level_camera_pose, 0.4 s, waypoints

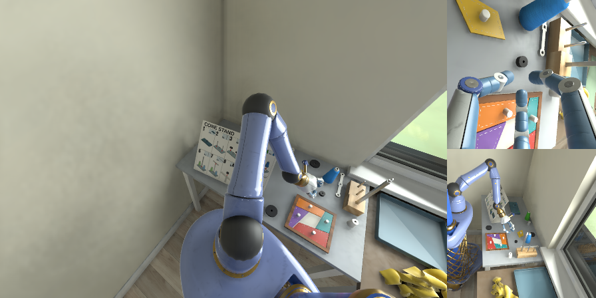R 447 734 387, 70 70 14, 52 -37 -77, 25, tips 0 -21 147, 17 10 146, -17 10 146. Base. Camera 822, 0 76 66, 100 0 0
R612683347570570514552463423025t500500500i500500500m500500500 B500500500

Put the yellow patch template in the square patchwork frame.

R619690375554575537580469449025t500499500m500501500
